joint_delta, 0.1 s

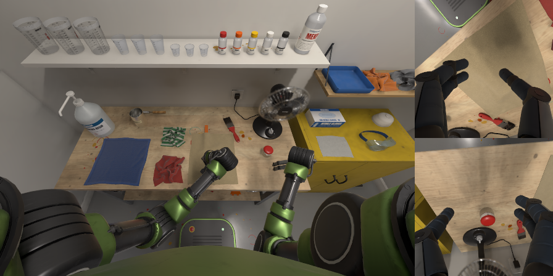R joints 26 -10 120 -26 -83 -116, 404 -404 1065, 21 10 -97, -3 100 9, 100, tips 0 -59 146, 12 58 146, -12 58 146. L joints -46 5 97 -42 -102 -94, 416 -22 1024, 1 1 -100, 66 75 1, 50, tips 0 34 145, 12 -33 147, -12 -33 147. Torso joints 845. Base. Head 0 58. Camera 101 -1 1836, 53 0 -85, 0 -100 0

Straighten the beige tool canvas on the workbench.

R509509491506497489499t500500500i500500500m500500500 L452549417513503550501t500500500i500500500m500500500 B500500500
